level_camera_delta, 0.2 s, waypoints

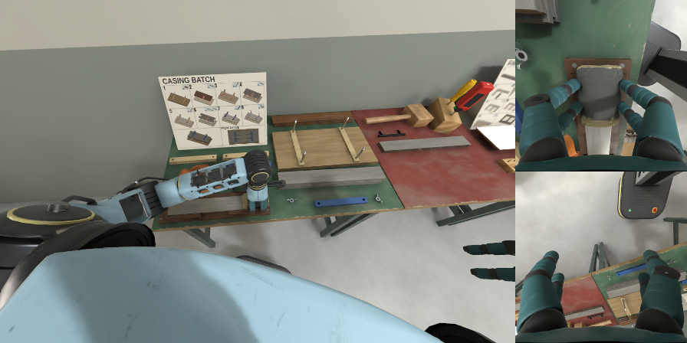R 439 329 7, 0 100 0, -96 0 27, 112, tips 19 -66 131, 19 66 131, -19 66 131, -19 -66 131. L -4 594 245, -1 100 -1, 9 -1 -100, 50, tips 19 31 131, 19 -36 131, -19 -35 131, -19 32 131. Base. Head 16 58. Camera 634, 0 85 53, 100 0 0

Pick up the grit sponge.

R500500500i500500500r500500500 L473501498500500499496t500498500i500503500m500503500r500497499
